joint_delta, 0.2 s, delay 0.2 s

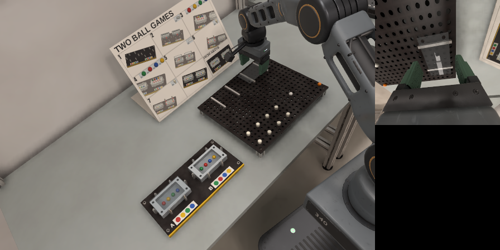R joints 101 53 73 0 55 -110, -44 -557 42, 0 0 -100, 17 -99 0, 72. Torso joints 503. Base. Camera 459 50 751, -19 -59 -78, -83 52 -19

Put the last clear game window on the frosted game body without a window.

R500506500499493501500 B500500500
